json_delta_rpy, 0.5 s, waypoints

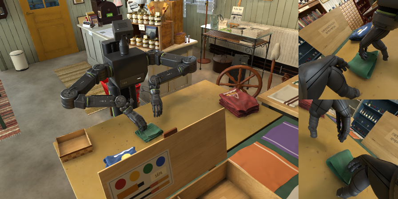R 458 -129 32, 6 16 -99, 93 34 11, 58, tips 12 3 104, 18 75 105, 1 73 106, -10 76 102, -23 76 91. L 451 -23 83, 10 -12 -99, -92 36 -13, 59, tips 12 -3 104, 18 -75 105, 3 -75 105, -10 -76 102, -23 -77 91. Base. Camera 1469 -596 888, -76 40 -52, 51 86 -8

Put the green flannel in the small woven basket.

{"right": {"position": {"x": 1.8, "y": -12.7, "z": 0.0}, "rotation": {"roll": 1.2, "pitch": -4.3, "yaw": -0.1}, "grip": 0.74, "thumb": {"thumb_x": 0.1, "thumb_y": -0.2, "thumb_z": -0.1}, "index": {"index_x": -0.2, "index_y": 0.3, "index_z": 0.1}, "middle": {"middle_x": 2.2, "middle_y": 2.3, "middle_z": 0.0}, "ring": {"ring_x": -0.1, "ring_y": -0.1, "ring_z": 0.0}, "little": {"little_x": -0.2, "little_y": 0.8, "little_z": -0.3}}, "left": {"position": {"x": -2.5, "y": -33.5, "z": -35.0}, "rotation": {"roll": -6.2, "pitch": -2.4, "yaw": 8.1}, "grip": 0.73, "thumb": {"thumb_x": 0.1, "thumb_y": 0.0, "thumb_z": 0.0}, "index": {"index_x": 0.0, "index_y": -0.2, "index_z": 0.0}, "middle": {"middle_x": 0.0, "middle_y": -0.2, "middle_z": 0.0}, "ring": {"ring_x": 0.0, "ring_y": 0.4, "ring_z": 0.0}, "little": {"little_x": 0.1, "little_y": 0.0, "little_z": 0.1}}, "base": {"forward": 0.2, "left": 0.0, "turn_left": 0.0}}
